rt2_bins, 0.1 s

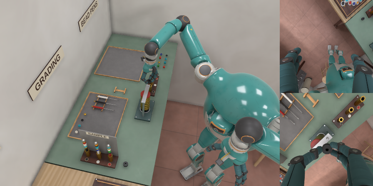R 298 -431 237, 1 0 -100, -100 -5 -1, 17, tips 0 -18 145, 12 17 146, -12 17 146. L 431 218 444, 0 0 -100, 0 -100 0, 126, tips 0 75 145, 12 -74 147, -12 -74 147. Base. Camera 878 341 1222, -37 -55 -75, -84 54 2

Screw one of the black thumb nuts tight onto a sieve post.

0 128 127 128 128 129 128 250 128 128 128 128 128 128 128 128 128 128 128 128 128 128 128 0 128 128 128 128 128 128 128 128 128 128 128 128
